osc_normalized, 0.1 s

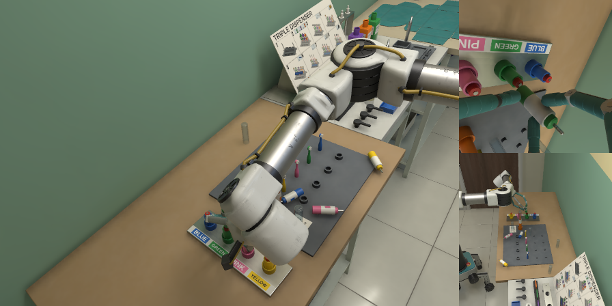R 645 -178 968, 49 -54 -69, 47 -50 73, 28, tips 0 -28 199, 15 6 196, -15 7 196. Base. Camera 452 269 1610, 25 -70 -67, -96 -24 -11

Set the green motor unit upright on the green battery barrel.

[0.000, 0.000, 0.000, 0.000, 0.000, 0.000, 0.85, 0.000, 0.000, 0.000, 0.000, 0.000, 0.000, 0.000, 0.000, 0.000, 0.000, 0.000, 0.000]
